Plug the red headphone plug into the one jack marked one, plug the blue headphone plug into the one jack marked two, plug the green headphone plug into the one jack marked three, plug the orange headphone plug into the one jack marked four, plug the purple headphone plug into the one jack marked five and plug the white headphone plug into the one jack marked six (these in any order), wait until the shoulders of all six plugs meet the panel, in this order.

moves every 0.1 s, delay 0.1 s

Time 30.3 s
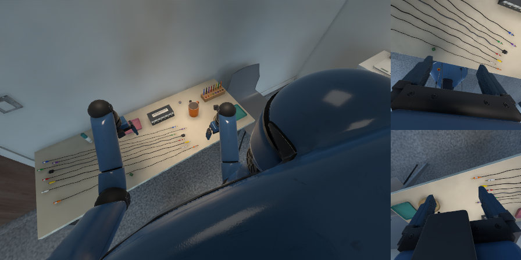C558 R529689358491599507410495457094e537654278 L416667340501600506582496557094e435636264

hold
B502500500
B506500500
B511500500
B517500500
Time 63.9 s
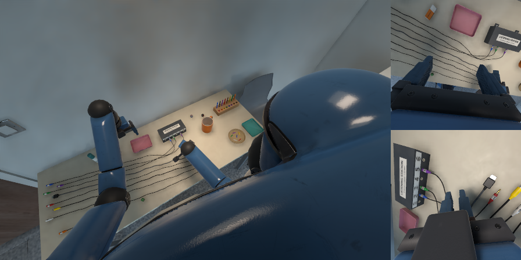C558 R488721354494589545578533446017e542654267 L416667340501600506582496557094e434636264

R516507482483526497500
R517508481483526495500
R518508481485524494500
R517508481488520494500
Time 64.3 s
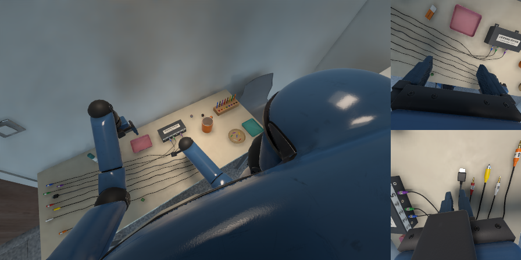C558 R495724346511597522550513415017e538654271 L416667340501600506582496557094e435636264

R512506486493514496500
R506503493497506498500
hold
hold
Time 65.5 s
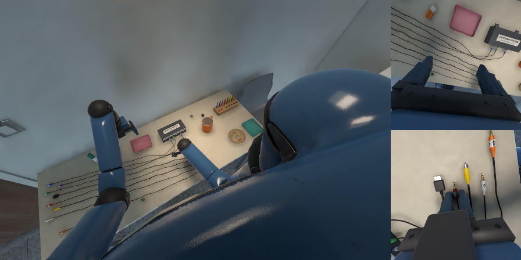C558 R498735339520598507532500405017e535654276 L416667340501600506582496557094e435636264

hold
R500501500500499500483
hold
hold
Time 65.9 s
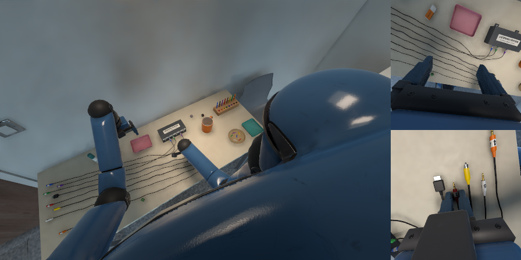C558 R498735339520598507532500405017e535654276 L416667340501600506582496557094e434636264

hold
hold
hold
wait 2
R497493502
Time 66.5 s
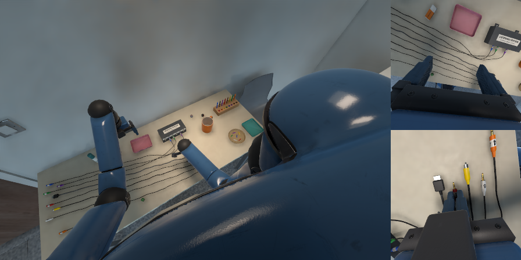C558 R498735339520598507532500405008e535654276 L416667340501600506582496557094e435636264

R494483504501497501500
R490476506506487504500
R487474507512478506500
R484477509515475507500
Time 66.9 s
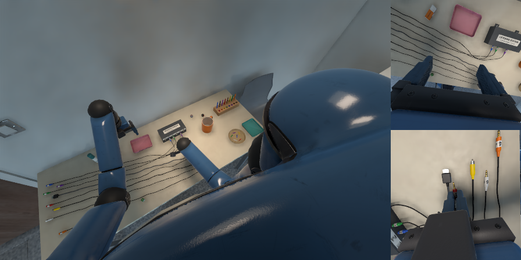C558 R495728341514598515544507411008e536654273 L416667340501600505582496557094e435636264

R482483510516474506500
R480490511517473505500
R478495511516473503500
R477498511514472500500
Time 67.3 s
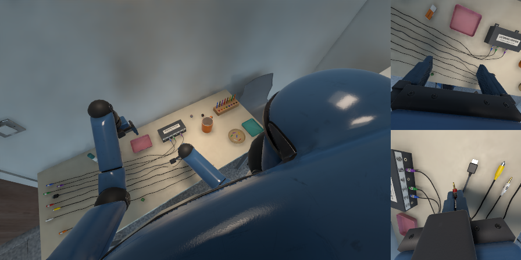C558 R486721346495591540573531439008e543654266 L416667340501600506582496557094e434636264

R477499511512471497500
R477500511508471494500
R476500511504471490500
R475501511500472487500
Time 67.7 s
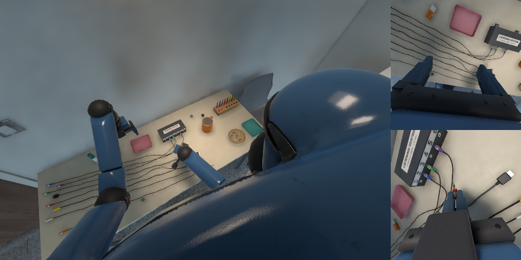C558 R476721351481585548593531482008e544654266 L416667340501600506582496557094e435636264

R475502510496473486500
R476502510493473485500
R476503510491473485500
R475506512490474486500
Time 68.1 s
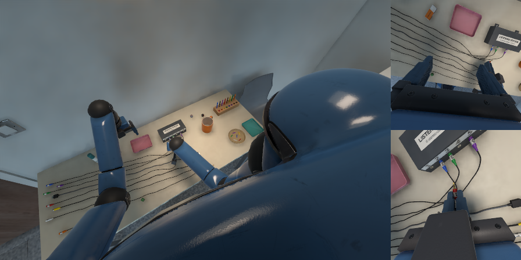C558 R465722355483592535597510521008e533654277 L416667340501600506582496557094e435636264

R476510513490475488500
R482515512493482492500
R489518511496490496500
R493513510
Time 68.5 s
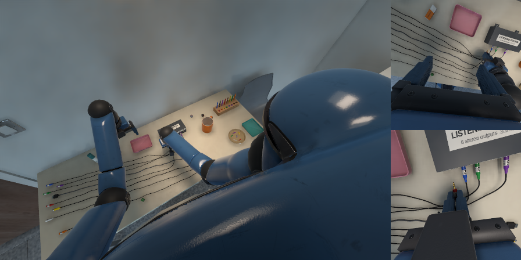C558 R456728360489598519587500550008e518650293 L416667340501600506582496557094e435636264

R495505509500499500500
R497501505
hold
hold
